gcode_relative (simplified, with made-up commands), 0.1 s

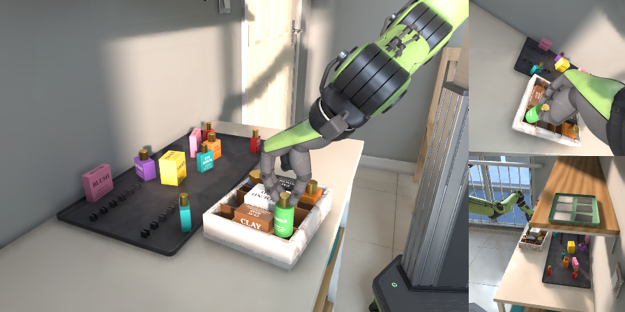R 408 -640 906, -3 2 -100, -62 -79 0, 12, tips 16 32 125, 24 59 125, 6 59 125, -10 43 56. Base. Camera 887 -689 1189, -91 -6 -41, -6 100 -1

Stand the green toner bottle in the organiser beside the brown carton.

G91 G1 X0.0 Y0.0 Z0.0 A0.0 B0.0 C0.0 S0.0
